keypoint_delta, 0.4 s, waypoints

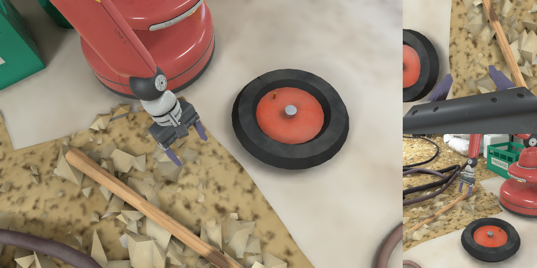R -97 714 331, 28 92 -26, -70 1 -71, 84. Camera 915, -8 88 46, 100 9 0

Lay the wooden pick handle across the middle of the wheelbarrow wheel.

R355563444526479490552478479
